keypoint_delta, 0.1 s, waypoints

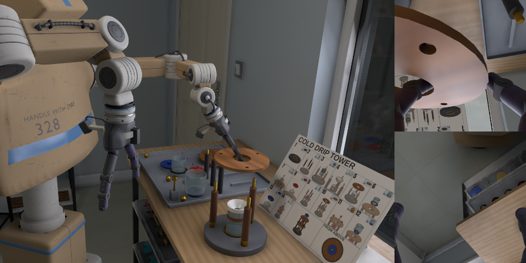R -143 368 693, 0 100 0, 28 0 96, 126, tips 0 -74 146, 0 74 147. L 156 476 1187, 54 84 9, -18 1 98, 54, tips 0 35 146, 0 -35 146. Base. Camera 687, 2 33 95, 100 -5 0

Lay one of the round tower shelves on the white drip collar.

R500499500500501501500500501i500500500 L480492395499500491500500521t500470490i500543483 B500500500
